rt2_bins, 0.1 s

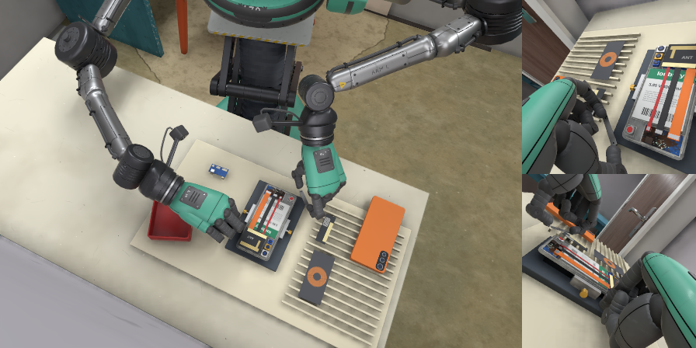R 622 58 26, 14 49 -86, 23 83 51, 0, tips 21 44 81, 17 50 125, 6 44 74, -10 40 67, -23 39 60. L 546 180 33, 9 -11 -99, -86 -51 -2, 22, tips 16 -20 106, 17 -72 107, 6 -43 74, -10 -40 65, -21 -39 59. Base. Camera 836 132 720, -43 -6 -90, -18 98 2

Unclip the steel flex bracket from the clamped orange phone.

0 128 128 128 128 128 128 255 128 128 128 128 128 128 128 128 128 128 128 128 128 128 128 128 128 125 128 128 128 244 128 125 127 129 131 127 128 128 127 128 128 127 128 128 128 128 128 128
